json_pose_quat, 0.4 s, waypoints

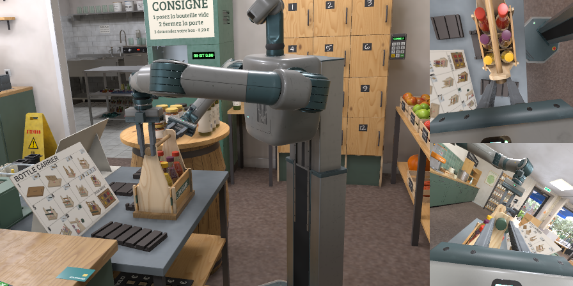R 343 -375 271, 59 81 0, 75 -55 37, 40. L 493 -167 271, -1 -1 -100, -81 59 0, 29. Base. Camera 816 1316 724, -35 -89 -28, -92 38 -5
{"right": {"position": [0.343, -0.375, 0.271], "rotation": [0.196, -0.559, -0.432, -0.680], "gripper": 0.040}, "left": {"position": [0.493, -0.167, 0.271], "rotation": [0.007, 0.454, -0.891, 0.001], "gripper": 0.029}, "base": [0.000, 0.000, 0.000]}

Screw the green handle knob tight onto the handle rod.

{"right": {"position": [0.343, -0.376, 0.271], "rotation": [0.234, -0.583, -0.400, -0.668], "gripper": 0.000}, "left": {"rotation": [0.000, 0.452, -0.892, 0.002], "gripper": 0.000}, "base": [0.000, 0.000, 0.001]}
